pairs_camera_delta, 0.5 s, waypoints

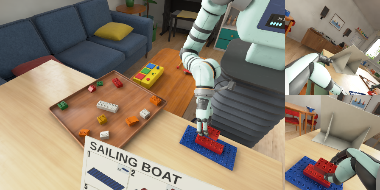R 229 121 541, 34 83 45, -58 56 -59, 26, tips 11 21 104, 17 59 105, 3 60 105. L 562 205 357, -89 -19 42, 43 -66 61, 81, tips 13 10 103, 18 -89 104, 3 -89 105. Base. Camera 549, 0 -71 -70

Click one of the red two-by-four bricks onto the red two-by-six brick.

R: position x=+39 y=+43 z=-1 rotation rx=-0.2 ry=-3.1 rz=-3.1 grip=-15 thumb thumb_x=+2 thumb_y=+28 thumb_z=-11 index index_x=+0 index_y=-20 index_z=-7 middle middle_x=+1 middle_y=-11 middle_z=-3 | L: position x=+0 y=+0 z=+0 rotation rx=-0.1 ry=+0.0 rz=+0.0 | base forward=+0 left=+0 turn_left=+0.0
